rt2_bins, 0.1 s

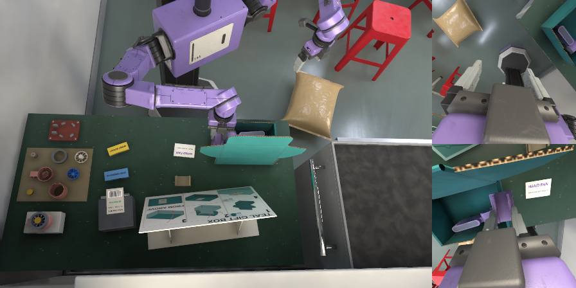R 464 -173 140, 15 -12 -98, -57 -82 1, 33. L 424 233 281, 0 0 -100, 0 -100 0, 94. Base. Camera 761 -509 1214, -24 27 -93, 54 84 11

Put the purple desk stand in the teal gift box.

0 135 136 127 128 128 129 193 128 128 128 128 128 128 0 128 128 128
